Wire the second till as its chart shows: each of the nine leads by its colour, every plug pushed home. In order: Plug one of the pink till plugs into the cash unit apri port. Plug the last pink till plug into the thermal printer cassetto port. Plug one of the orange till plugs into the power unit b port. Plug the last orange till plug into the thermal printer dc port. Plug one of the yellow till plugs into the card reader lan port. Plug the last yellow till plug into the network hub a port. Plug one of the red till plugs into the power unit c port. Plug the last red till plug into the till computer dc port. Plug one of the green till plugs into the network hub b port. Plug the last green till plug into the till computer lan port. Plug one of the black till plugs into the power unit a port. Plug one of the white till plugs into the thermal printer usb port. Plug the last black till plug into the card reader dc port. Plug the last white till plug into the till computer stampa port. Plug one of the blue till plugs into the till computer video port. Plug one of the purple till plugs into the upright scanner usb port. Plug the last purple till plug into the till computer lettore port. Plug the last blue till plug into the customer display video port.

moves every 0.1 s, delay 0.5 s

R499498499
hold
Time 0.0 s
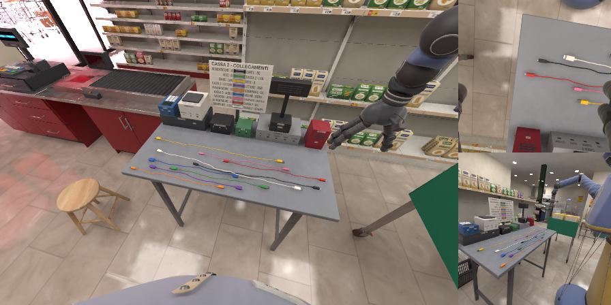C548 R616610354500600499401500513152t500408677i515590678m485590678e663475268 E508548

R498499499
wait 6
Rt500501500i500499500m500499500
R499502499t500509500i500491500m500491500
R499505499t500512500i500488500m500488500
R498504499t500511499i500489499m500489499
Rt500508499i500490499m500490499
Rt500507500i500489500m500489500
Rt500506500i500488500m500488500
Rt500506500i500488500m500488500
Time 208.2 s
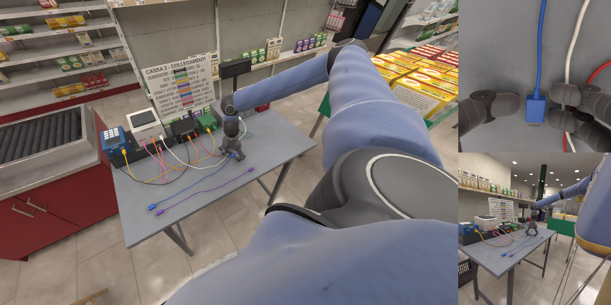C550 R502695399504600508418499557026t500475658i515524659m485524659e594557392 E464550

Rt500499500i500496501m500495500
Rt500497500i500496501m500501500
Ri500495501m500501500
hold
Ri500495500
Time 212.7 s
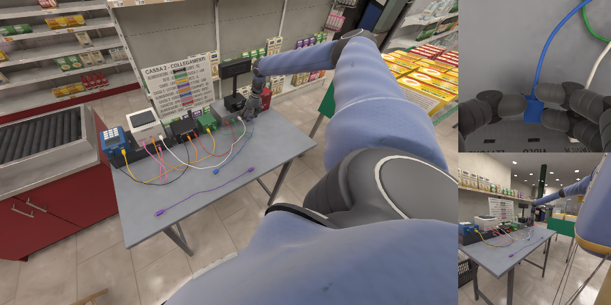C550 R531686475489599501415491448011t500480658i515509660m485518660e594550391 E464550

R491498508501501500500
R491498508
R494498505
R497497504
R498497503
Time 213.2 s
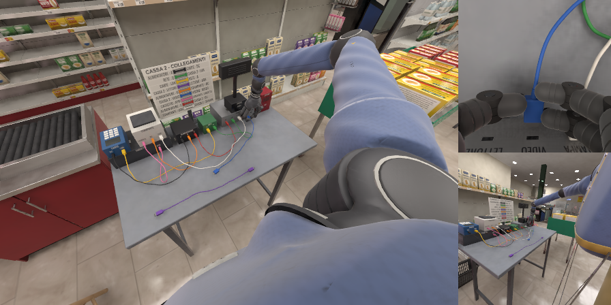C550 R530686476488599501415491448011t500480658i515509660m485518660e594551392 E464550

R498497502
hold
hold
R497498503
R495498506
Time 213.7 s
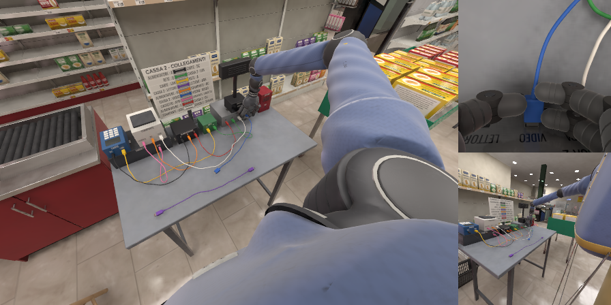C550 R527686480488599502415491449011t500480658i515509660m485518660e590551393 E464550

R493497507
R493497508
hold
R495497505
hold
hold
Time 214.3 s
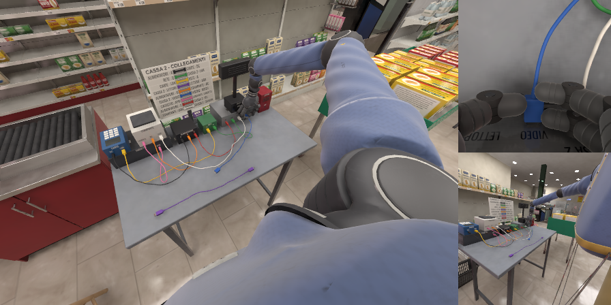C550 R526686481488599502415491449011t500480658i515509660m485518660e587552394 E464550

R498498501t500512493i500491495m500490495
R500498499500500500500t500503498i500502498m500498498
R500498498t500493500i500510500m500508500
Rt500489501i500517500m500511500
R498496498t500488502i500518501m500512501
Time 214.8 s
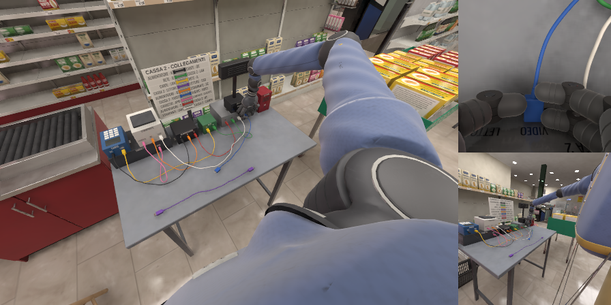C550 R526686482488599502415491448011t500480658i515509660m485518660e586552395 E464550

R499493497t500493501i500513501m500511501
R501487495t500498500i500506501m500509501e498494502
R503482492t500501499i500501500
R507478486m500500501
R511478480500501500500m500497500
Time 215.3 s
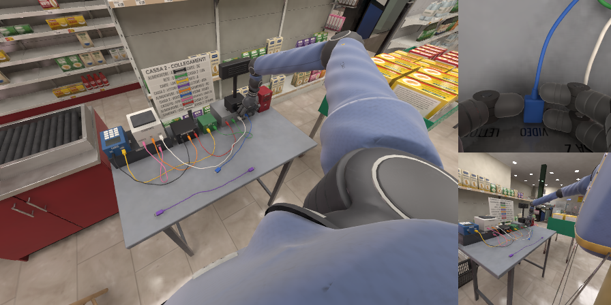C550 R527687481488599502415491448027t500473659i515521659m485523659e589552393 E464550

R517479471500502500500m500496500
R520481464500505500500
R520487454499514499500
R517492446499522499500e543502475
R508497441500525499500e536504477
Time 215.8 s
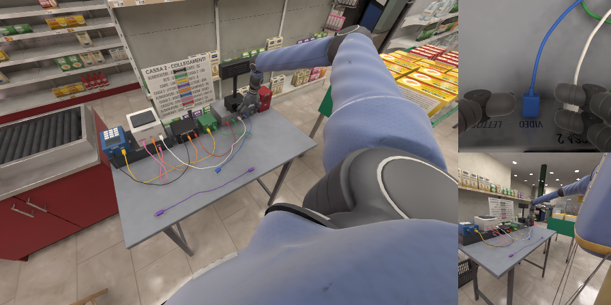C550 R529679477488599503415491448039t500469658i515529660m485533660e597547390 E464550

R498499439500526499500e528505481
R491501438499527499500
R488502438499527499500
R487502438499526499500
R487503438499526499500
